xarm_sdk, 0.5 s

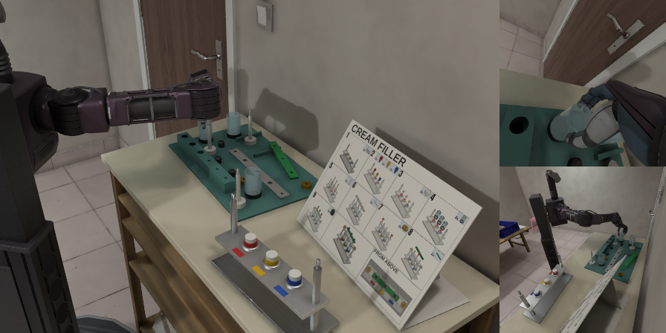R 532 -344 79, 0 0 -100, 99 14 0, 43, tips 13 10 105, 20 66 106, 6 66 105, -8 34 55, -18 33 50. Base. Camera -974 -824 862, 83 18 -52, 21 -98 -1
arm.set_servo_cartesian([532.0, -344.3, 79.4, -179.9, 0.0, 98.0])
arm.set_gripper_position(454)
arm.move_thumb(12.6, 10.1, 104.9)
arm.move_index(20.3, 65.6, 105.7)
arm.move_middle(5.5, 65.8, 105.4)
arm.move_ring(-8.3, 33.8, 55.1)
arm.move_little(-18.0, 33.1, 50.0)
base.move(0.0, 0.0, 0.0)

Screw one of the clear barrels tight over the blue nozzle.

arm.set_servo_cartesian([531.9, -344.4, 104.4, -179.9, 0.0, 98.0])
arm.set_gripper_position(268)
arm.move_thumb(13.8, 31.0, 101.3)
arm.move_index(19.0, 55.9, 104.2)
arm.move_middle(4.5, 55.5, 103.0)
arm.move_ring(-8.3, 33.8, 51.8)
arm.move_little(-17.1, 34.2, 46.6)
